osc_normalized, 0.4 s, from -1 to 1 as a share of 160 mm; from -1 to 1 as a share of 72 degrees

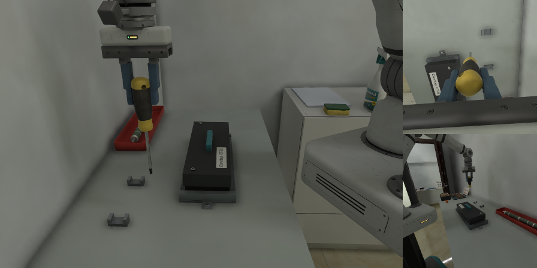R 192 562 257, -4 2 -100, 47 88 0, 33. Base. Camera -323 661 422, 84 -35 -43, -39 -92 -2

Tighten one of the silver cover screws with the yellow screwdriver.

[0.002, -0.112, 0.011, 0.022, -0.023, 0.620, 0.58, 0.000, 0.000, 0.000]
